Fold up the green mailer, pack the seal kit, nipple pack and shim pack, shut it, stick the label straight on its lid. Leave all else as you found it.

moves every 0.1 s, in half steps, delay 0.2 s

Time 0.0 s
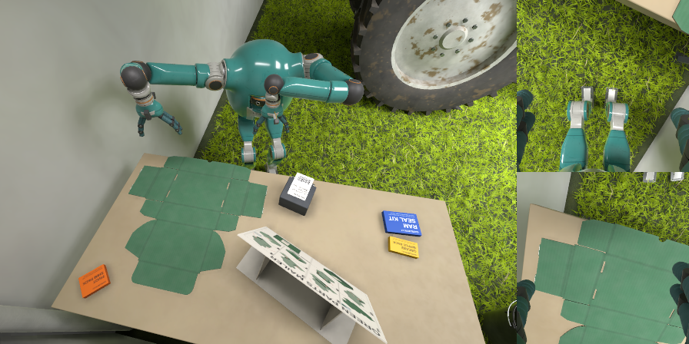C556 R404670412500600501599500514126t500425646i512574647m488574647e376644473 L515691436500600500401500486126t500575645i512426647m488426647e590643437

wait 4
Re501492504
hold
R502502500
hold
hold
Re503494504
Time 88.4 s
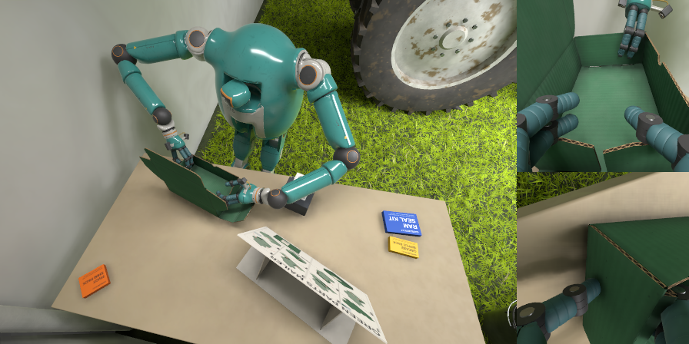C556 R418717404528583451585455473006t500490642i512513645m488512646e362634485 L466704366413533536542515589043t500529645i512470646m488469646e582671380

R502502502505504511500t500514494i500489496m500485493 L438446524530482488500t500484495i500513497m500511498e473460464
R502502500505504511500t500513494i500490496m500486493 L421460532539478483500t500498500i500502500m500502500e453458455
R500502500505506511500t500509496i500493497m500489494 L413466533541476481500t500499502i500502501m500507501e440456454
R502502500507506511500 L408476536541478483500t500501503i500501502m500502502e427456456
R502500500507504511500m500489495 L408480538534480484500t500498501i500503501m500504501
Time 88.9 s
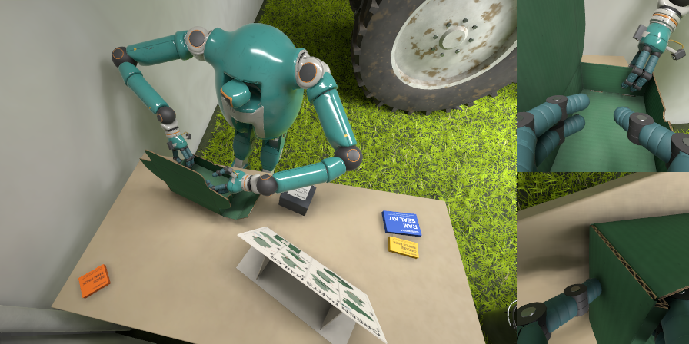C556 R419717404519587454588464468004t500491643i512512645m488512646e362635482 L454688370412535533532492594024t500519643i512479645m488476645e577661372

R504502501507504511500t500511496i500491498m500487495 L410490540528484488500t500498500i500504500m500505500
R502504500507506511500 L412498543519488490500t500494498i500504498m500505498
R502502500507506511500 L412508543511494493500t500487496i500509497m500510497
R502502500506506513500t500513494i500491497m500487495e506502471 L413512545506498497500t500499500i500501500m500502500e396462490
R502502500506504513500 L419520544t500497499i500503500m500504500e399466499
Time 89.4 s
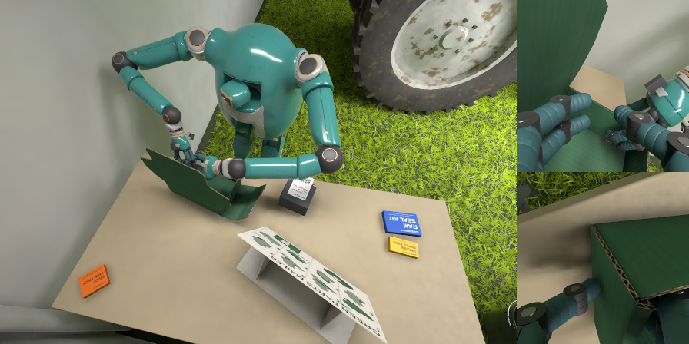C556 R419717404507591459589476462005t500490644i512511645m488512646e364637476 L429684381412537529514462591019t500518645i512482646m488481646e554648362

R502500500507504511500t500514493 L431524535500498500500t500507503i500497502m500497502e412478506
R502502500507506511500 L457534522t500505502e448512513
R502502500505506511500 L483542510e484542516
R502504500503504506500 L498542502m500499500e502554516
R502508500 L500538500
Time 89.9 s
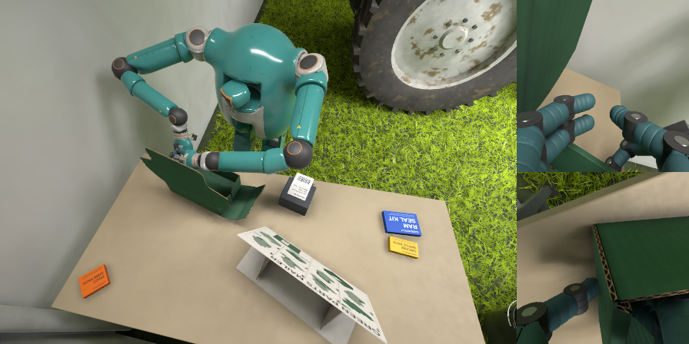C556 R419718404494593464589489456004t500490644i512511645m488511646e366639467 L409691391412537529513459591017t500517645i512484646m488484647e531647363

R500508500 L500538500
R500510500t500517491i500490496m500486494 L500536500
R500512500502500500500t500520490i500489496m500484493 L503536504m500496501
Rt500522488i500487495m500483492 Lm500492503
Lm500489504
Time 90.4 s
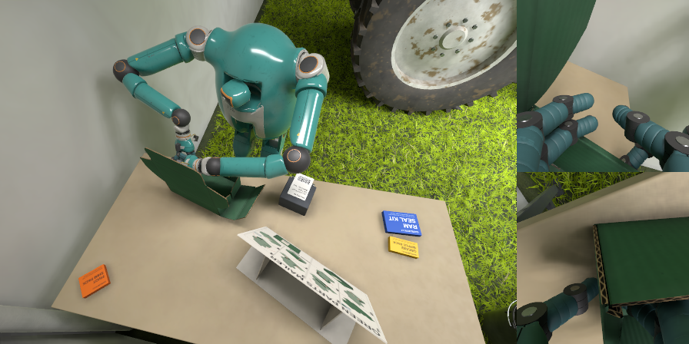C556 R419718404491593465589491455004t500490644i512510645m488511645e367639466 L409697390411536528513461591014t500518646i512483647m488490644e532656366

Lm500486505
Rt500520489 Lm500484505
Lm500482506
R500508500 Lm500481506
Rt500518491i500488495m500484493 Lm500479506
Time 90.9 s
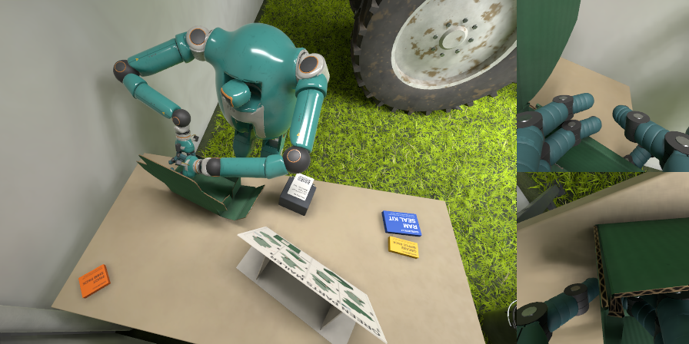C556 R419718404491593466589492455003t500490643i512511645m488511645e367640466 L409698390411536527512462592013t500518646i512483647m488492643e532656366

Rt500508496i500494498m500492497 L503530508m500478506
Rt500499500i500501500m500501500 Lm500476506
Lm500475506
L503530508m500473506
L503532508m500472506
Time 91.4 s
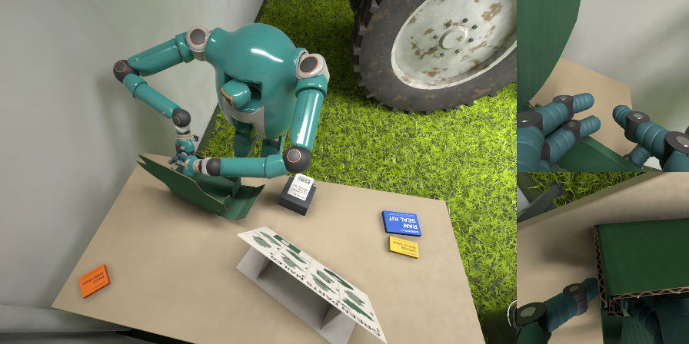C556 R419719404491593466589492455005t500489644i512511646m488511646e367640466 L409698390411536528513462591014t500518646i512483647m488491645e532656366

Lm500471505
Ri500499500m500499500 L503534506m500470505
Rt500497502i500500501m500500501 Lm500469505
Ri500497501m500497501 L505514505m500468505
Rt500497501i500496500 L508486503m500467505
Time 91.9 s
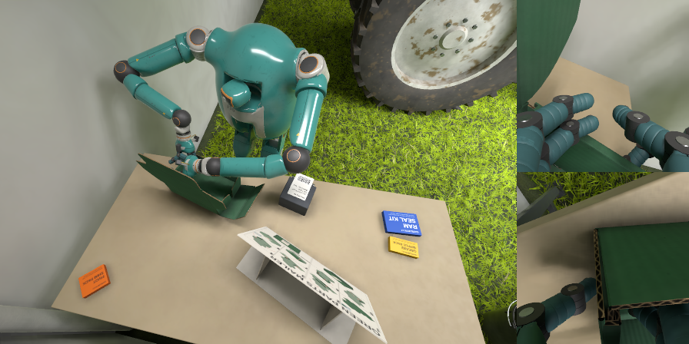C556 R419719405491594466589492455007t500488644i512512646m488512646e367640466 L409698391411536528513462591015t500518646i512483647m488489645e532656366

Ri500495500m500495500 L519464492m500469504
Rt500506498i500496498m500496498 L539448479m500479501
Rt500516493i500490495m500490495 L565446470m500508498
Rt500525488i500484492m500484492 L584454461m500522497
Rt500524487i500483491m500483491 L591460454m500523497
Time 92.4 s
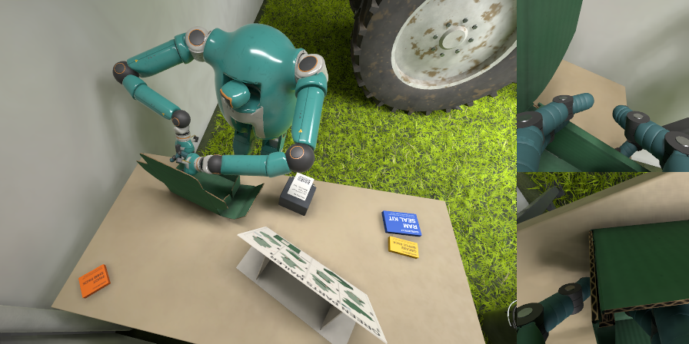C556 R419719404491594466589492455007t500485645i512509647m488509647e367640466 L413691389412538528512460591031t500518646i512483647m488457651e536647362

Rt500523488m500482491 L589462451
Ri500482491 L565474466e570500507
Lm500503499e528496504
L502500500
hold
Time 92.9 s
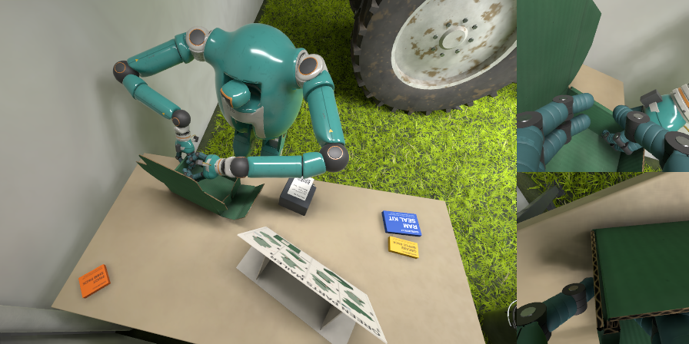C556 R419719404491594466589492455003t500488645i512508646m488509646e367640466 L435680377412537529512460591019t500518646i512483647m488481647e561646362

hold
L500504500
hold
R502504502 L498506500
hold
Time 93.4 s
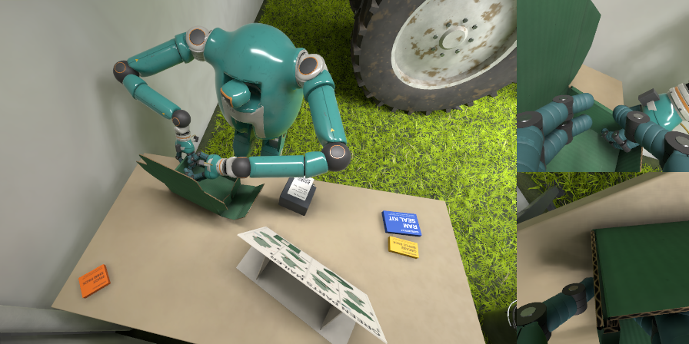C556 R419719404491594466589492455003t500488645i512508646m488509646e367640466 L436679377412537529513460591018t500518646i512483647m488482647e561646362

L500504500
hold
hold
L532502490478520501500t500506500i500494500m500495500
L563500480454540500500t500507500i500492500m500493500
L576498476445546501500t500506500
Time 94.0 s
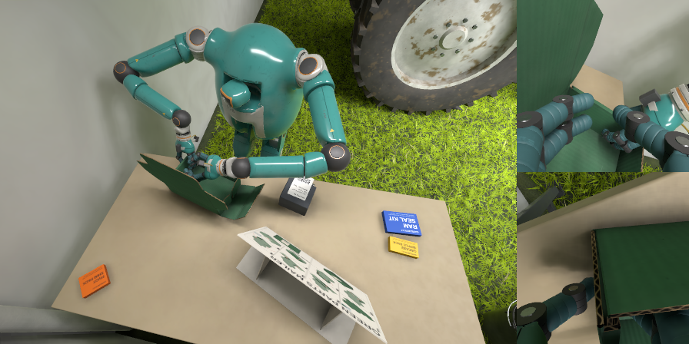C556 R419719404491594466589492455003t500488645i512508646m488509646e367640466 L436680377412538530514461591019t500518646i512483647m488482647e561646362

R500500500 L574496478445548503500
L574496478445548503500
L573496480445548501500
L573496480445548501500
L573496480445548501500e532462502
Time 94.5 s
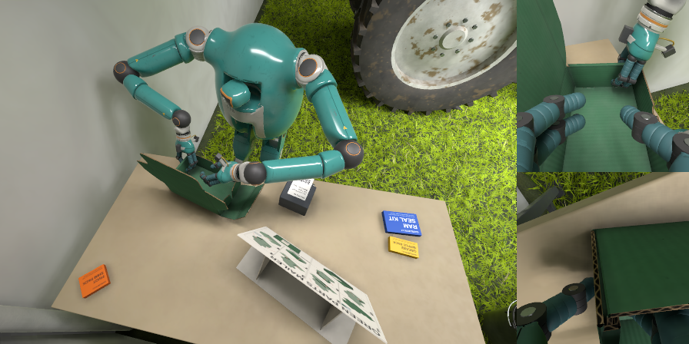C556 R419720404491594466589492455003t500488645i512508646m488509646e367640466 L457679371427555541554509584033t500525646i512476647m488476647e572646364

L573496480445548501500e536460505
L573496482447546501500e537464507
L573496482447546501500e541466512
L573496482445548501500
L573494482445548501500
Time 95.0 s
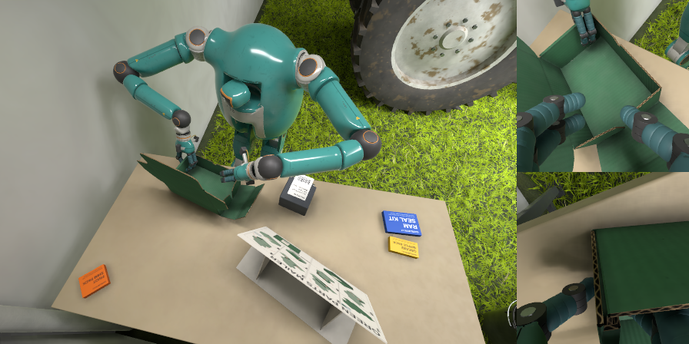C556 R419720404491594466589492455003t500488645i512508646m488509646e367640466 L477679366444575535581543539033t500525646i512475647m488475647e581636365

L573498482447548501500
L575498482447548503500
L573502484449546505500
L569518483462538513500
L563538482477530523500
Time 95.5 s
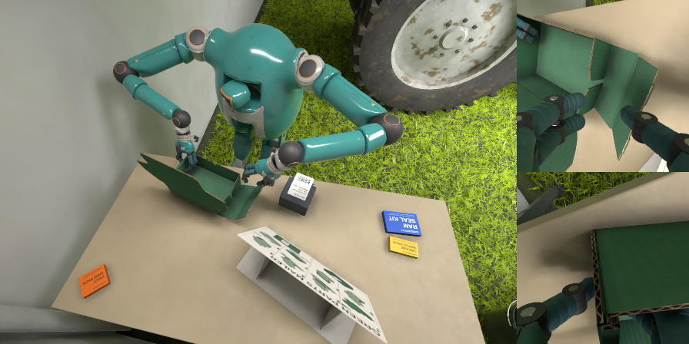C556 R419720404491594466589492455003t500488645i512508646m488509646e367640466 L498678360453587515584549476033t500525646i512475647m488475647e595627372

L555562479495522536500
L543580478510516546500
R500500500 L520592487514512548500
L494590499514510546500t500504500i500496500m500496500e498608516
L470560514511508536500t500510500i500490500m500490500e485594506
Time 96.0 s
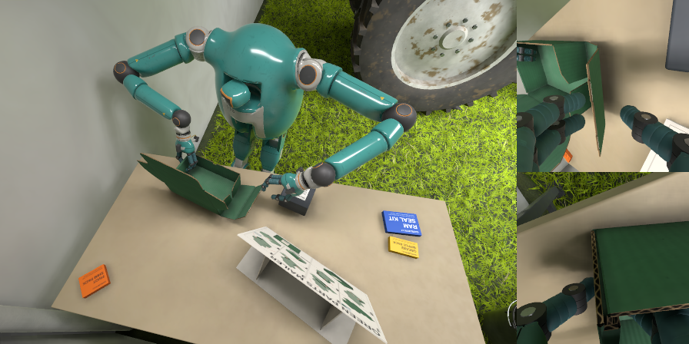C556 R419720404491594466589492455003t500488645i512508646m488509646e367640466 L512693355432571518558568455033t500525646i512475647m488475647e610628385

L453522522509506525500e480564499
L444498525506504517500
L442484525506502515500
L444488529509498511500t500507500i500493500m500492500
L443490531513494512500t500507500i500493500m500493500
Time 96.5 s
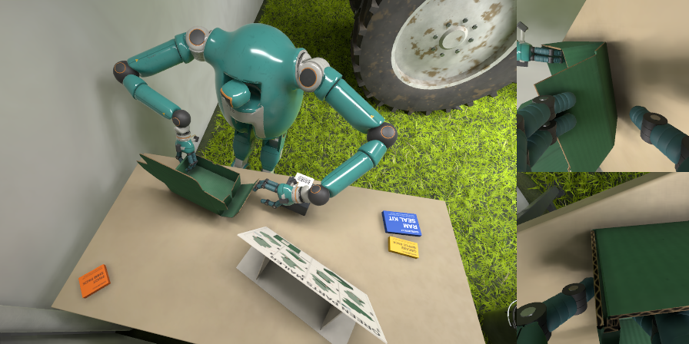C556 R419719404491594466589492455003t500488645i512508646m488509646e367640466 L501701359417548528534585459052t500535646i512466647m488466647e607649387

L445492533517488512500m500493500e488528502
L447496533518482513500m500497500e491526505
L449498532517480506500i500498500m500499500
L453500532514482500500t500501500i500497500
L456500526503486490500
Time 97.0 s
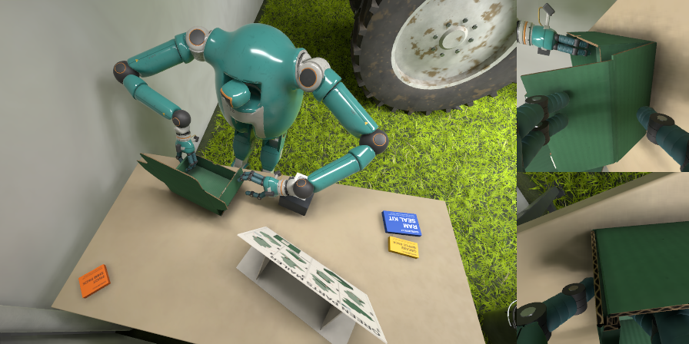C556 R419720404491594466589492455003t500488645i512508646m488509646e367640466 L486699368409534525528593475065t500542646i512460647m488459647e603657387

L463502523496490481500
L476500515493494479500
L487502506492496483500
L492502503492498485500
L493502505492500485500e469440464
